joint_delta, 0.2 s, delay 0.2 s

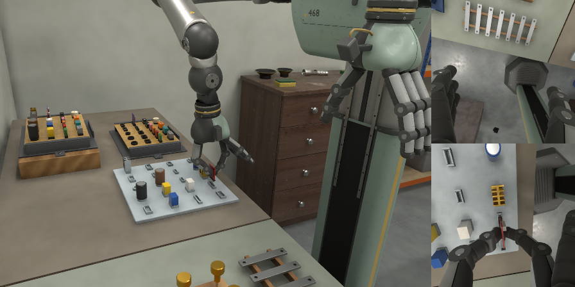R joints 87 20 -112 104 -68 -3 2, 417 -67 48, -11 1 -99, -98 15 11, 0, tips 0 -9 144, 23 92 138, 0 7 146, -23 97 134. L joints 141 59 -134 132 -76 18 -115, 399 313 272, 0 1 -100, 0 -100 -1, 126, tips 0 76 145, 23 -74 147, 0 -74 147, -23 -74 147. Torso joints 793. Base. Camera 860 598 433, -52 -77 -37, -84 55 3

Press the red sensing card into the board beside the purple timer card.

R562592508579474536484501t500521488i500497502m500468479r500489507 L501499501500499502501500 T499 B500500500
